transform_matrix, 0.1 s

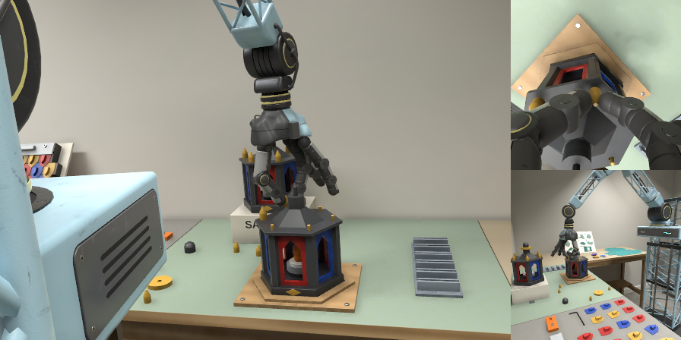R 761 -179 172, 2 -3 -100, 57 -82 4, 5, tips 0 -16 176, 30 108 171, 0 12 178, -30 95 176. Camera -205 -253 423, 97 13 -20, 12 -99 -8
matrix: 0.824 0.566 0.025 0.761 0.566 -0.824 -0.032 -0.179 0.002 0.041 -0.999 0.172; gripper: 0.005; thumb: 0.000 -0.016 0.176; index: 0.030 0.108 0.171; middle: 0.000 0.012 0.178; ring: -0.030 0.095 0.176

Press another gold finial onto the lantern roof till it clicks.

matrix: 0.824 0.565 0.026 0.761 0.566 -0.824 -0.033 -0.178 0.003 0.042 -0.999 0.170; gripper: 0.000; thumb: 0.000 -0.007 0.172; index: 0.030 0.108 0.170; middle: 0.000 -0.001 0.172
